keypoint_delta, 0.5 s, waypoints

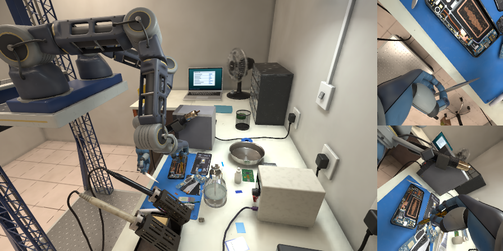R -55 421 552, 11 99 10, 51 -14 85, 0, tips 19 36 102, 21 48 106, 5 41 103, -9 32 50. L -217 492 569, -4 31 -95, 4 -95 -32, 0, tips 15 -31 90, 17 -43 92, 6 -37 58, -8 -34 51. Camera 516, -3 45 89, 100 6 0

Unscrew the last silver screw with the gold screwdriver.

R496502505500500493510500485t495508497i497490497m500498499r500500500 L500500500t500498499i500502499m500500501r500500500
